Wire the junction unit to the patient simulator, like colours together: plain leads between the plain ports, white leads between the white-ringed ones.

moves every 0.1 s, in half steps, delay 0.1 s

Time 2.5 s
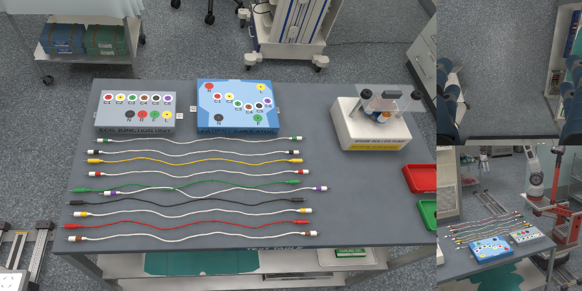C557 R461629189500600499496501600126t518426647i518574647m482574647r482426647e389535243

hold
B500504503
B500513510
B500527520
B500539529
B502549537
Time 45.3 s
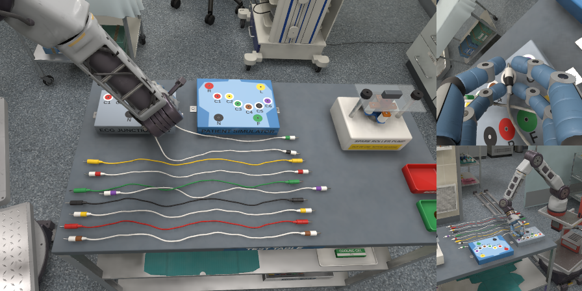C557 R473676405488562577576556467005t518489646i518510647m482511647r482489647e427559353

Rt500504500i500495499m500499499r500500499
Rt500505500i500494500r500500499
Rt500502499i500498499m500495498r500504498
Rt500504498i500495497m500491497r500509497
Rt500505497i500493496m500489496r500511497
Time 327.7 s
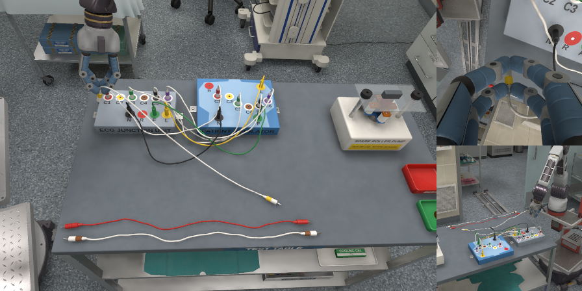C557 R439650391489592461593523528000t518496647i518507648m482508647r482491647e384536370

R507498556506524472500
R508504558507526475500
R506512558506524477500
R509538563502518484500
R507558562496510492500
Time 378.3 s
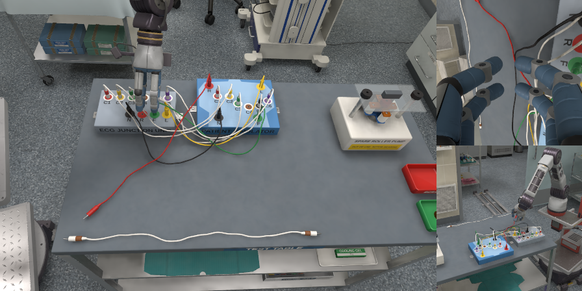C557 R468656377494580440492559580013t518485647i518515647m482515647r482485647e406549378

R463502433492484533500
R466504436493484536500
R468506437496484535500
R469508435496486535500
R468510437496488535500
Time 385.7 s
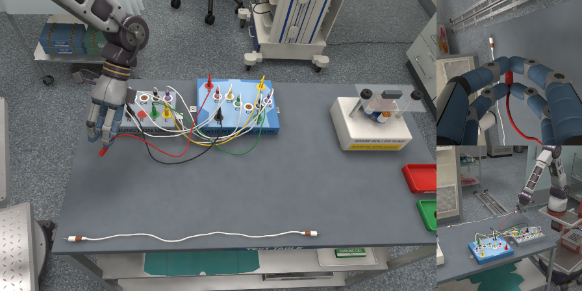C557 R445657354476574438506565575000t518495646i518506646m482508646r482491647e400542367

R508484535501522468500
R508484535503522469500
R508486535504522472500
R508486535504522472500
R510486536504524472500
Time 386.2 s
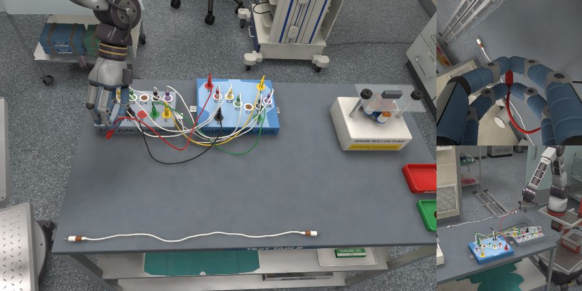C557 R447653363485581443537558573000t518495646i518506646m482508646r482491647e393539368

R510484536506524472500
R512486536506524472500
R512486536506526472500
R513488539508526473500
R514488537509526476500
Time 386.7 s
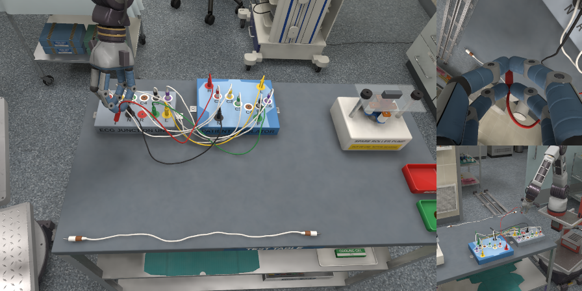C557 R451649374496587451569538562000t518495646i518506646m482508646r482491647e388537368

R514490537509528476500
R513490539509528476500
R513490539510528478500
R516494538510528478500
R517496540510530478500
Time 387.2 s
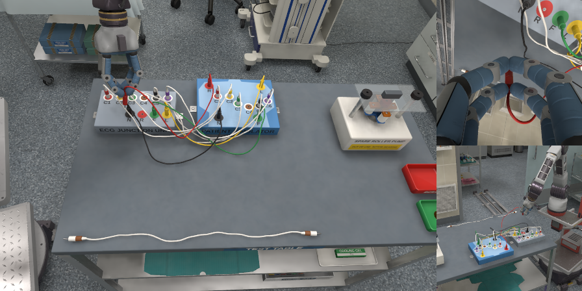C557 R455646385504591459589516543000t518495646i518506646m482508646r482491647e386536369

R516500542511530481500
R515508540511530483500
R517516536510532485500
R517532536507532488500
R515558533501526496500
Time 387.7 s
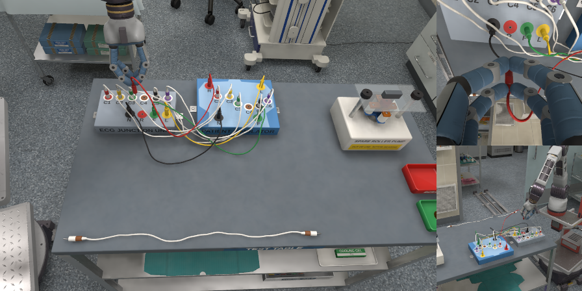C557 R459648396508594466599497515000t518495646i518506646m482508646r482491647e388538372

R513574528497518503500
R507568515496510505500
R502546505496502505500
R500520500
hold
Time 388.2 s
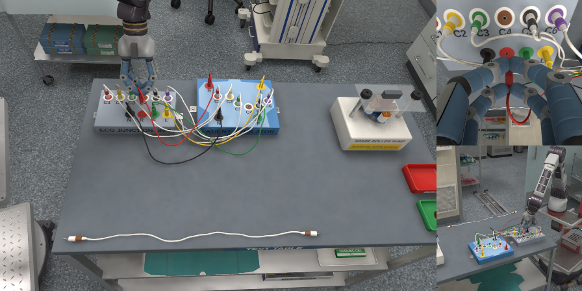C557 R461664401502593463600500504000t518495646i518506646m482508646r482491647e400546381

R500498500
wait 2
R500502500
R500506500
R502510501
R502510501
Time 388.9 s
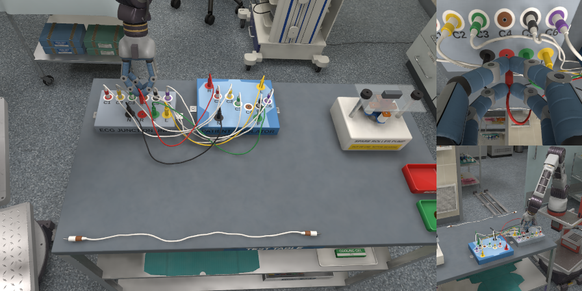C557 R461664401502593463600500504000t518495646i518506646m482508646r482491647e400547382

R500510500497500501500
R500510500
R502512501
R503510499
R501508498
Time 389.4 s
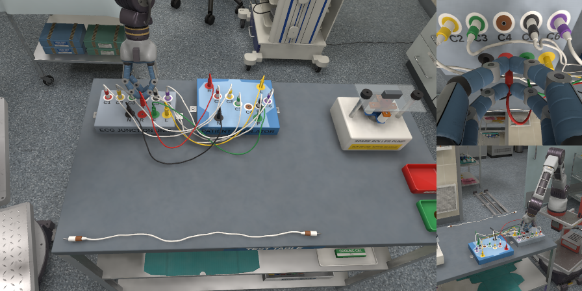C557 R462667401501592462600500504000t518495646i518506646m482508646r482491647e402548383

R497506497
R497506497
R496504494
R496504494
R496504494
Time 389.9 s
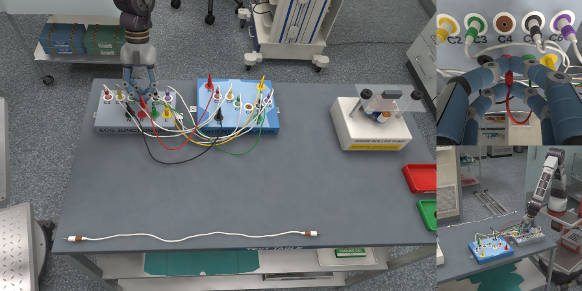C557 R461669400501592462600500504000t518495646i518506646m482508646r482491647e402549383

R497504497
R497502497
R498504499
R500506500
R500508500
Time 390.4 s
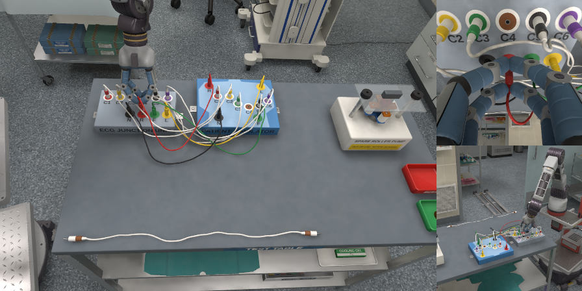C557 R460670399501592462600500504000t518495646i518506646m482508646r482491647e402548383

R500506500
R500506500
R500506500
R500504500
R500504500
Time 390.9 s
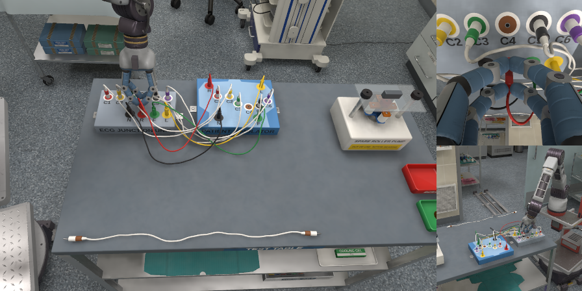C557 R460672400501592462600500504000t518495646i518506646m482508646r482491647e403549384

R500504500
R500506500
R500506500
R500506500
R500506500
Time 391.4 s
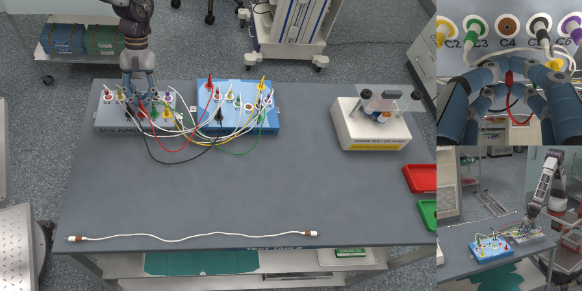C557 R461673400501592462600500504000t518495646i518506646m482508646r482491647e404550384

hold
hold
hold
R501508498
R501512498
R498512499500500500500
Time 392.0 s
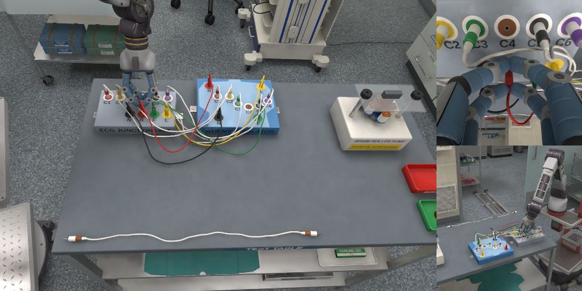C557 R461674400502592462600500504000t518495646i518506646m482508646r482491646e404550384

R498512499r500514494
R500516500
R500516500t500505498i500492497m500491497r500509497
R498518499
R499518497
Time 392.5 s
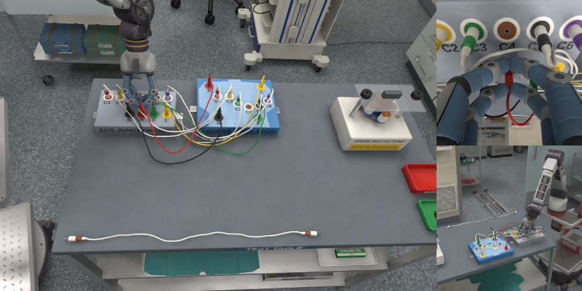C557 R461675400502592461600500504000t518495646i518506646m482508646r482491646e405551385

R500518500
R500522500
R500524500
R500526500
R498528499m500492497
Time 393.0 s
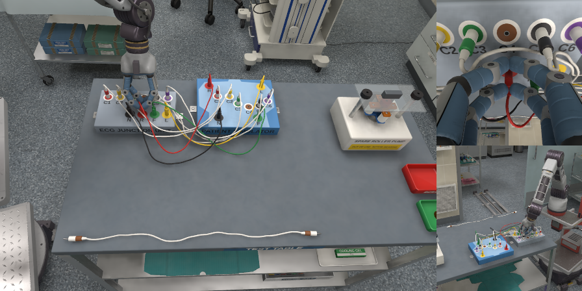C557 R461676400502592461600500504000t518494646i518506646m482507646r482491646e405551386

R500500500502500501500
hold
hold
Rr500510496
hold
hold
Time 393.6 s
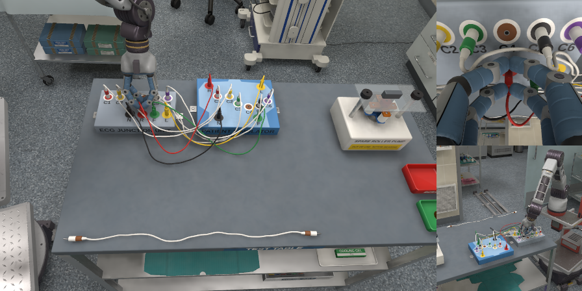C557 R461676400501592461600500504000t518494646i518506646m482507646r482491647e405551385

R500500500500500500500
hold
Rm500491497r500511496
Rt500507497i500490496m500490496r500512495
R500500500i500488495m500488495r500513495
Rt500508496i500487494m500487494r500514494
Rr500515494
Rr500515493
hold
Rt500505497i500492496m500491496r500510495
Rt500497499i500501498m500500498r500502498
Rt500492500i500507500m500506500r500495499
Rt500491501i500508501m500507501r500494500
Rt500492501m500507501
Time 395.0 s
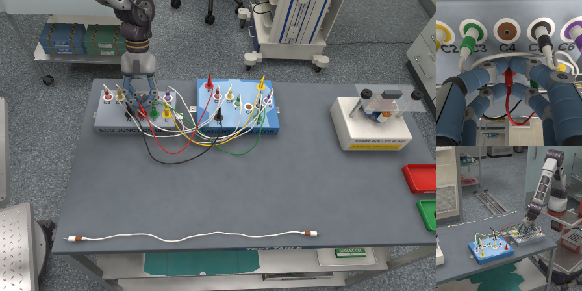C557 R461676400501592461600500504003t518490646i518509646m482510646r482489646e405551385

R499498502t500494501m500503501
R497476509504498495500m500501500r500499500
R496450518508494490500
R491428514506484496500i500501500
R487424501503472503500t500501500
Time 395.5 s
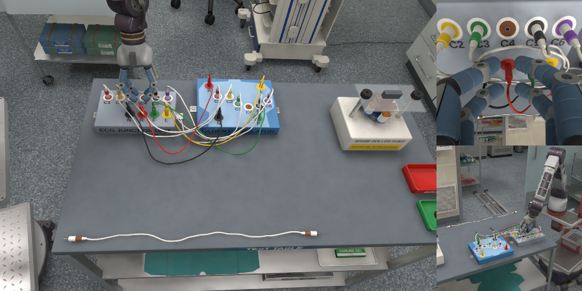C557 R460668402506593464600496508015t518483647i518514647m482515647r482485646e401548383

R484434481498468512500t500502500
R483452460493470519500t500502500
R483470447492474523500
R482480440493476525500t500501500
R485492437494478528500
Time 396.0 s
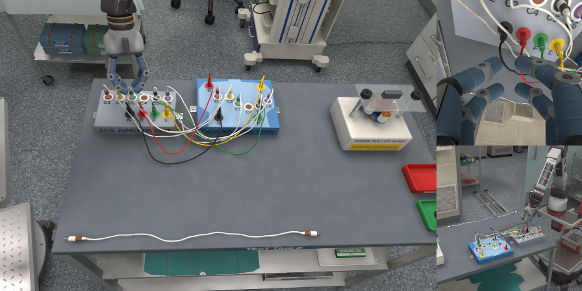C557 R455654393502593462593511534014t518485647i518515647m482515647r482485646e391540375

R486496435493478530500
R488498436493478531500
R487498438495480530500
R488498436499482532500
R488498436501484532500
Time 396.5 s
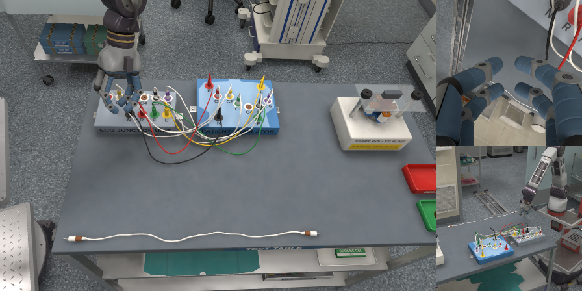C557 R451653375485589457577538551013t518486647i518515647m482515647r482485646e393539369

R489500436503484533500
R489500436505486534500
R492500435507486533500
R492502435509488533500
R492502435512490532500
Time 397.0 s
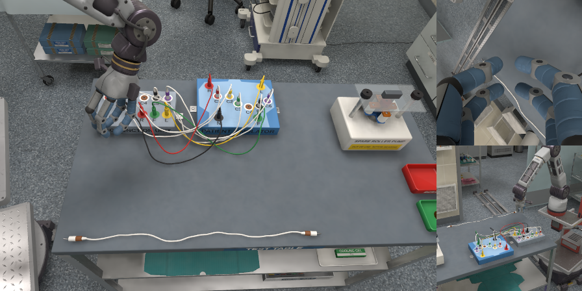C557 R448653357464583457554556563013t518486647i518515647m482515647r482485646e399541363

R492502435513490533500
R492502435516490532500
R494504436519492530500
R492504435521494529500
R494508436522494527500
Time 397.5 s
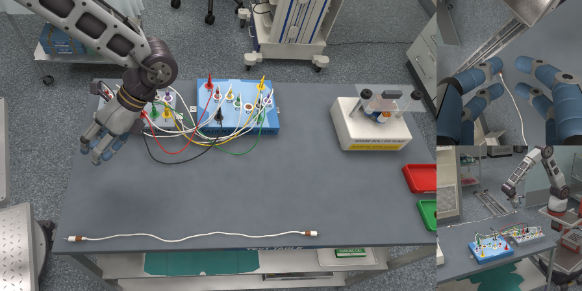C557 R445654339443575465531558575013t518486647i518515647m482515647r482485646e408545354

R493510438524494526500
R494512440524496526500
R494516442525498524500
R493520444528496523500
R494522447528496521500
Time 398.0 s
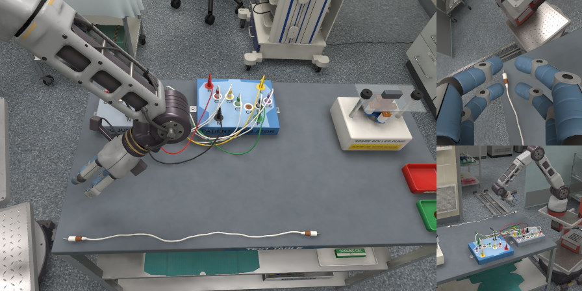C557 R443657323427565480515544588013t518486647i518515647m482515647r482485646e418551343

R495526451528498521500
R493530455531498520500
R494534457532498518500
R495538462532498518500
R495544466530498517500
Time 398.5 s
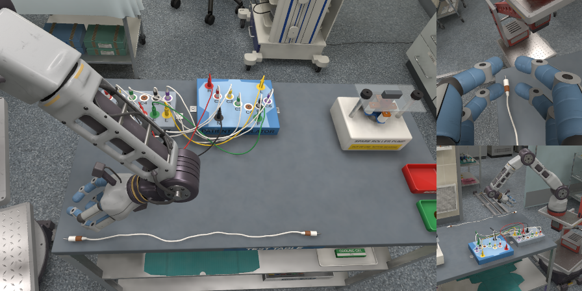C557 R441664310416554495506519598013t518486647i518515647m482515647r482485646e428562330

R493560467527500519500
R490576471523502519500
R492574480513502516500
R495554492505502510500
R496530499
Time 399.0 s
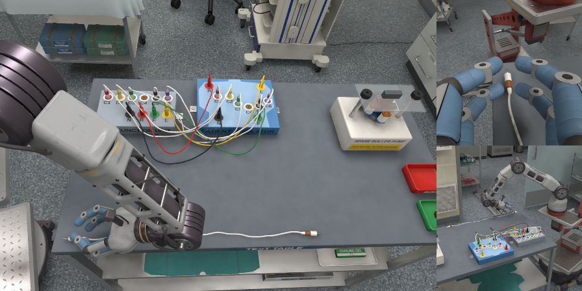C557 R439681303408539506506500600013t518486647i518515647m482515647r482485646e440582319

R498510499500500500500
hold
hold
R499500502
R496502500500498500500
R491502501
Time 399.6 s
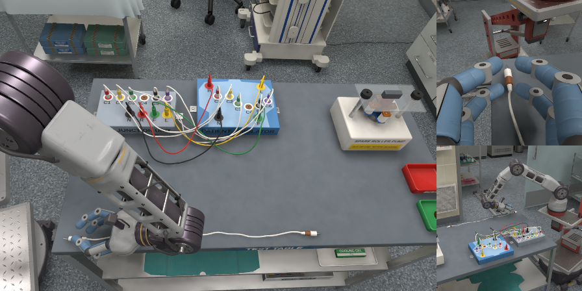C557 R438684303408538506506500600013t518486647i518515647m482515647r482485646e441585318

R490502503500498500500
R489502502500498500500
R489504500500496500500
R492506499
R497508501
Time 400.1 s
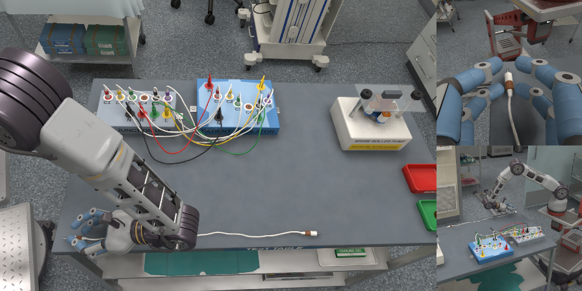C557 R436685303407538503503500600013t518486647i518515647m482515647r482485646e441584318

R499510502
R500510500
R500510500
R500512500
R500512500
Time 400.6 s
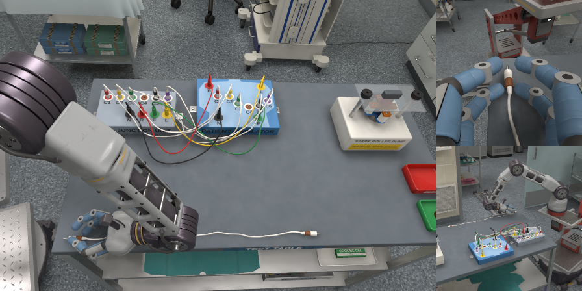C557 R435687303407538503503499600013t518486647i518515647m482515647r482485646e442586318

R500500500
hold
Rr500500501
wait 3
Rr500501500
Rt500504500i500496500m500496500r500504500
Rt500505500i500495500m500495500r500506500
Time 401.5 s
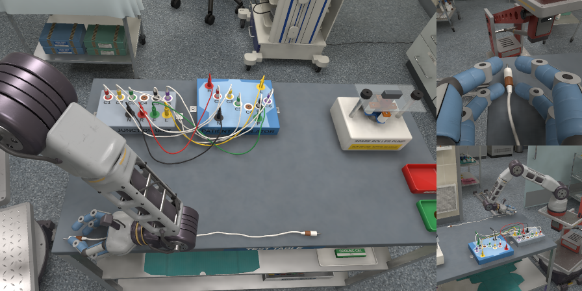C557 R435688303407538503503500600013t518486647i518514647m482515647r482486647e442586318

R500502500t500505500i500495500m500495500
Rt500505500i500495500m500495500r500506500
Rt500505500i500495500m500495500r500507499
R499502502500500500500t500504500i500495500m500499500r500502499
Rt500502498i500496497m500495497r500507496
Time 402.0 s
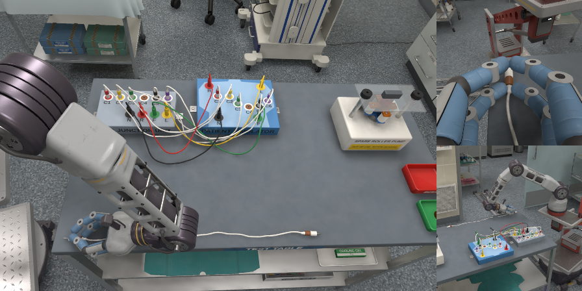C557 R435688303407538503503500600000t518494647i518508647m482509647r482490648e442586318

Rt500505497i500491495m500490495r500512494
R500502500t500502498i500496497m500495497r500507497
Rt500504498i500494497m500492497r500510496
Rt500508497i500489495m500487495r500515494
Rt500509497i500488495m500486494r500516494
Rm500486494
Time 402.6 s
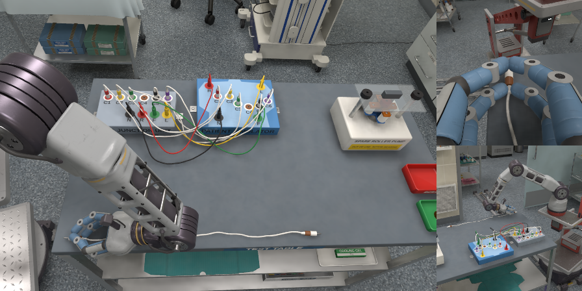C557 R435688303407538503503500600000t518494646i518506646m482508646r482491647e442586318

Rt500508496r500516493
R501490503499500497500i500487494
R505472504498498495500m500485494
R511450517491496490500
R518434532482496485500
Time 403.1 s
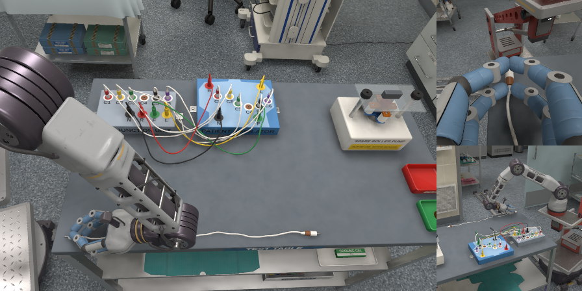C557 R436685304408539502503501600000t518495646i518506646m482508647r482492647e441583319

R516434544474496484500
R511448545468498484500
R510460548466502483500
R509466550466502483500
R508470554466502481500
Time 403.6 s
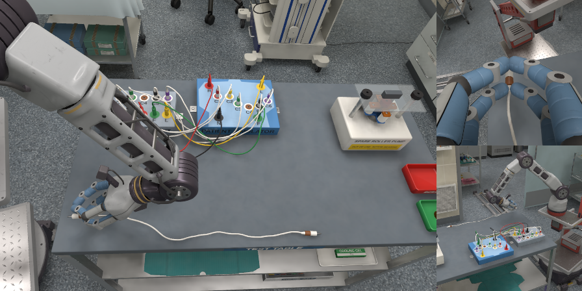C557 R440670315415552489503525597000t518495646i518506646m482508647r482491647e432566333

R507472556469502480500
R506474558469502480500
R506476558470504478500
R506478560472504477500
R505480562473504475500
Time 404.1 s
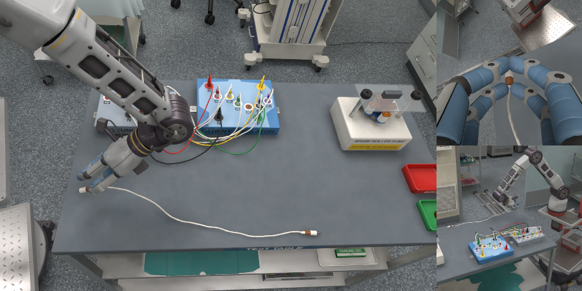C557 R442663330427562473512552585000t518495646i518506646m482508647r482492647e423555347

R506484564474506473500
R506484564476508472500
R507486562479508471500
R505484562480508469500
R506486564481510470500
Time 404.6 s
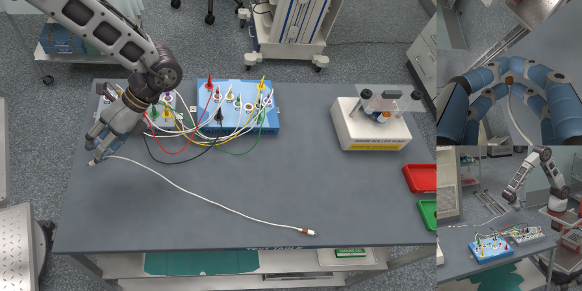C557 R444658347442571461532564569000t518495646i518506646m482508647r482492647e413548359

R506486564484510468500
R509488563487512467500
R509488563488514468500
R509488561489516466500
R509488561492516465500
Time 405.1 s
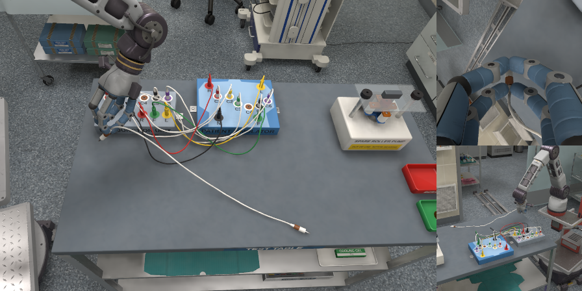C557 R447655364461580454558560555000t518495646i518506646m482508647r482492647e403544367

R511488562495516466500
R513488562497518467500
R511490562498520470500
R513490562501520468500
R515492563501522468500
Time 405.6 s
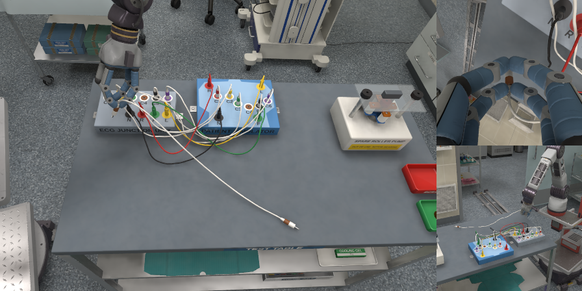C557 R450652382480587455582540541000t518495646i518506646m482508647r482492647e396541372

R515492563503524469500
R516496561504524472500
R516494561506524472500
R518500562508526473500
R517506564508526473500
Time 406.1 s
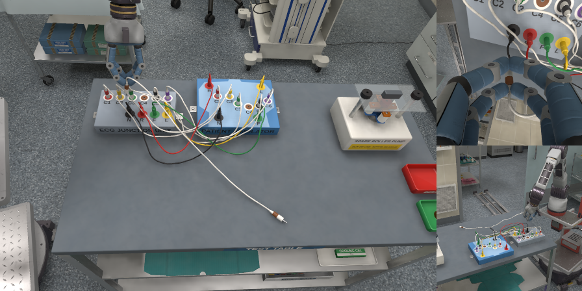C557 R454650399496592461597513521000t518495646i518506646m482508647r482492647e392541377

R519526565505522481500
R517552568502516490500
R515562552499508497500
R507556526497502501500
R502536507497500503500
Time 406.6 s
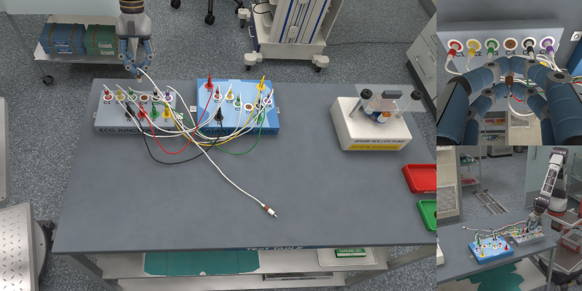C557 R459660417503593464600498504000t518495646i518506646m482508647r482492647e398548388

R499516502
hold
hold
hold
R500502500
R502508501
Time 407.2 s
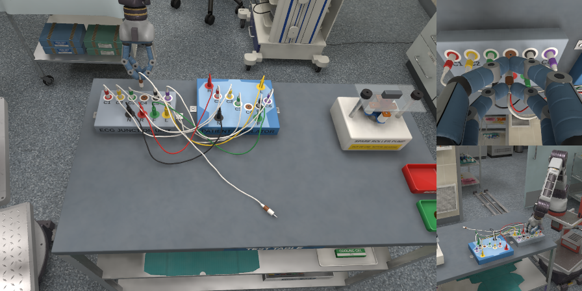C557 R459664417502593462600500504000t518495646i518506646m482508647r482492647e400551390

R502510501
R503512499
R503512499
R503512499
R500510500
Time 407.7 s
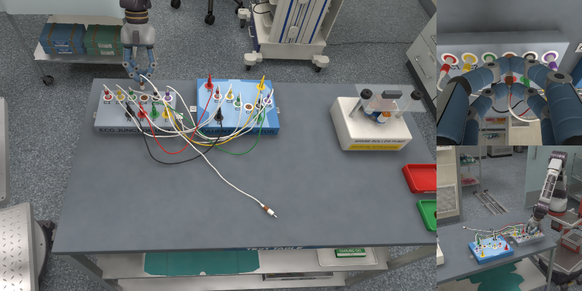C557 R460667417502593462600500504000t518495646i518506646m482508647r482492647e402552391

R500510500
R503508499
R501506496
R500504496
R500504496
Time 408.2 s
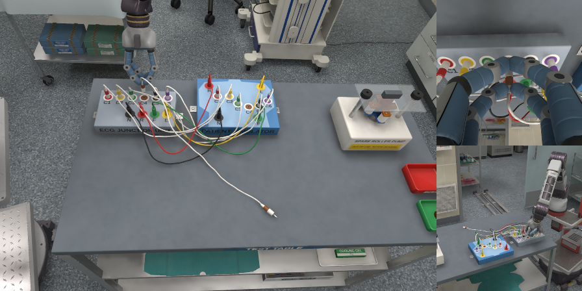C557 R460669417502593462600500504000t518495646i518506646m482508647r482492647e403553392

R502504494
R500504494
R500504496
hold
R500504500
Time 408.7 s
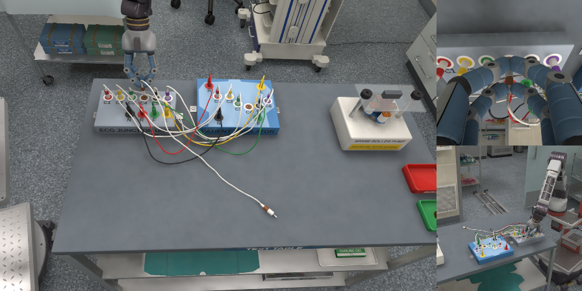C557 R460671416502593462600500504000t518495646i518506646m482508647r482492647e403553391

R500504500
R500506500
hold
R500504500
R500504500
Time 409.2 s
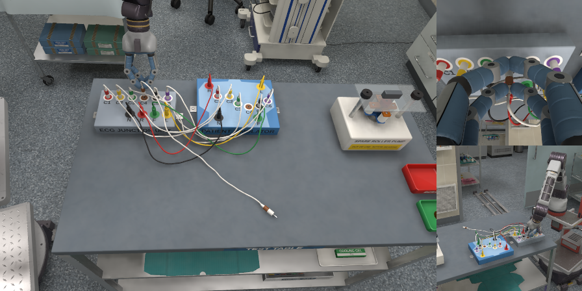C557 R460672416502593462600500504000t518495646i518506646m482508647r482492647e403553392

R500506500
R500506500
R500506500
R500506500
R500506500
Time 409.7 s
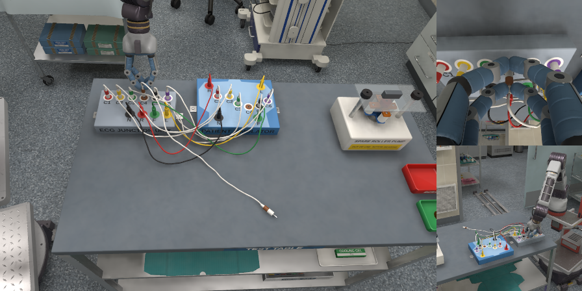C557 R460673416502593462600500504000t518495646i518506646m482508647r482492647e404554392

R500508500
hold
hold
R500500500
hold
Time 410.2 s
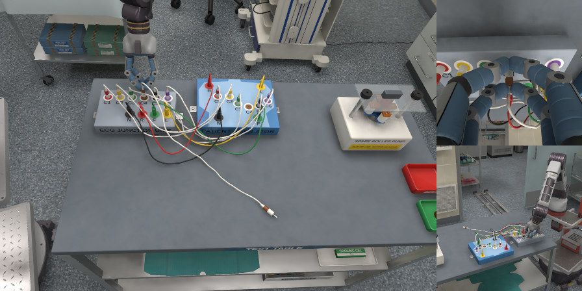C557 R460673416502592462600500504000t518495646i518506646m482508647r482492647e404554392

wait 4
R500504500
R500508500
R500510500
R499514497
R499514497
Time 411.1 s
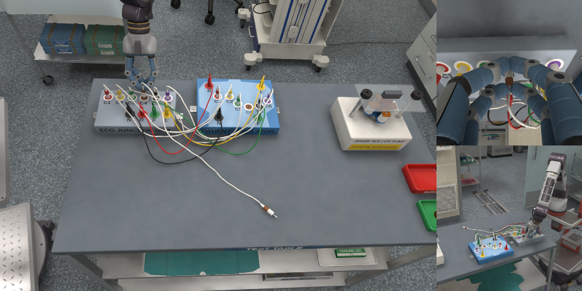C557 R460674416502592462600500504000t518495646i518506646m482508647r482492647e404554393

R500514500
R500516500t500505498i500491497m500489496r500511496
R499518497i500492497m500490496r500510496
R499522497
R501524498m500490496
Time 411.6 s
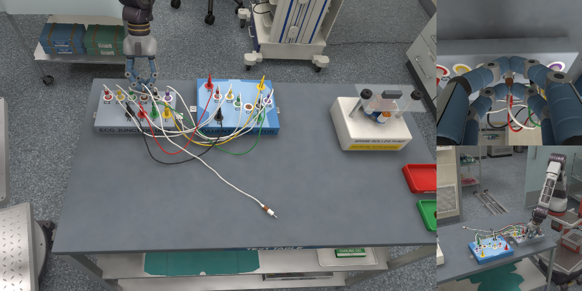C557 R460675416502592462600500504000t518495646i518506646m482508647r482492646e405555393

R501522498
hold
hold
R500500500500500500500
hold
hold
